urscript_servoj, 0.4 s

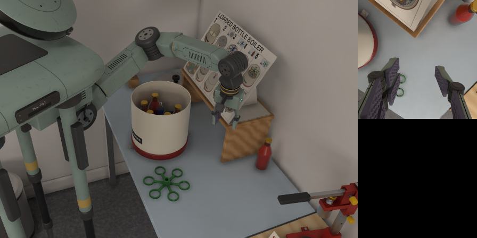R joints 6 115 80 92 72 102 73, 539 -413 1009, 14 3 -99, 12 -99 -1, 55. Torso joints 610. Base. Camera -390 -830 1810, 65 43 -63, 59 -81 6
servoj([0.0997, 1.9987, 1.3901, 1.6013, 1.2647, 1.7761, 1.2680])
rq_move(138)
set_torso([0.610])
set_base([0.000, 0.000, 0.0000])

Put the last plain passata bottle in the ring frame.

servoj([0.3598, 1.9639, 1.5465, 1.2071, 1.4085, 1.7591, 1.4495])
